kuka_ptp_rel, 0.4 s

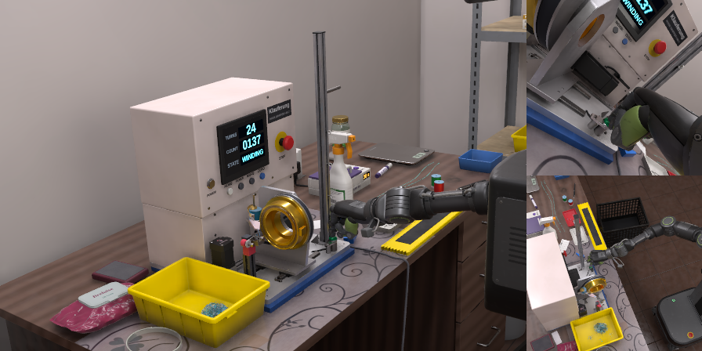R joints 36 59 132 73 -164 -19 58, 645 -365 68, 47 -8 -88, 87 -15 47, 0, tips 23 46 76, 21 53 110, 6 50 71, -12 47 64, -27 44 58. Torso joints 748. Camera -223 962 763, 60 -73 -32, -79 -61 -6

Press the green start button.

PTP_REL {A1 -0.05, A2 5.13, A3 -0.03, A4 6.68, A5 2.82, A6 -2.91, A7 0.51}
GRIP(0.5)
